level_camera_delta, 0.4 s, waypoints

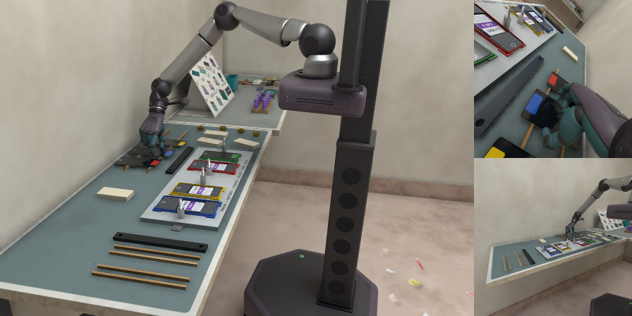R -283 558 1386, 0 100 0, -20 0 -98, 41, tips 15 9 117, 15 84 117, 6 44 74, -10 40 66, -21 40 59. Base. Camera 573, 0 39 92, 100 -1 0

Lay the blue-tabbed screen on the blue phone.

R501504501501502500484t500506492i500498497m500500500r500501500l500500500 B500501500
